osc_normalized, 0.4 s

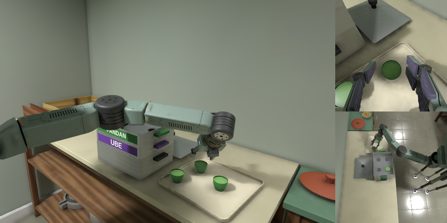R 899 -176 87, 36 59 -72, 85 -52 0, 64. Base. Camera 265 -701 485, 63 73 -27, 76 -64 2

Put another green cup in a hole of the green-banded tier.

[0.012, 0.008, -0.070, 0.000, 0.000, 0.000, -0.07, 0.000, 0.000, 0.000]
